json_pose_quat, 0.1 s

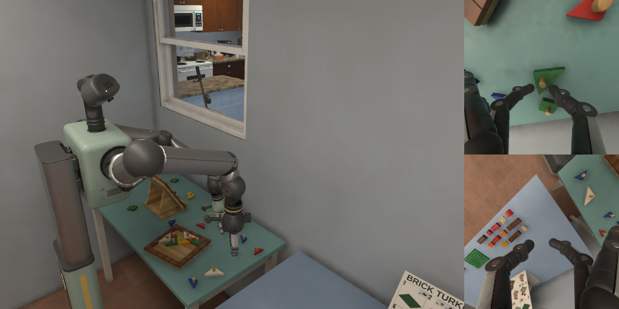R 299 -542 344, 0 -1 -100, 50 87 -1, 24, tips 0 -21 145, 23 103 129, 0 20 147, -23 103 129. L 594 -66 47, 13 -15 -98, 43 90 -8, 24, tips 0 22 145, 23 -102 129, 0 -20 147, -23 -98 133. Base. Camera -247 -1268 1091, 54 73 -41, 80 -59 1
{"right": {"position": [0.299, -0.542, 0.344], "rotation": [0.001, 0.259, 0.966, -0.003], "gripper": 0.024, "thumb": [0.000, -0.021, 0.145], "index": [0.023, 0.103, 0.129], "middle": [0.000, 0.020, 0.147], "ring": [-0.023, 0.103, 0.129]}, "left": {"position": [0.594, -0.066, 0.047], "rotation": [0.083, 0.217, 0.971, -0.059], "gripper": 0.024, "thumb": [0.000, 0.022, 0.145], "index": [0.023, -0.102, 0.129], "middle": [0.000, -0.020, 0.147], "ring": [-0.023, -0.098, 0.133]}, "base": [0.000, 0.000, 0.000]}

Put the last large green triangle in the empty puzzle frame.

{"right": {"thumb": [0.000, -0.022, 0.145]}, "left": {"position": [0.594, -0.067, 0.035], "index": [0.023, -0.103, 0.130], "ring": [-0.023, -0.102, 0.129]}}
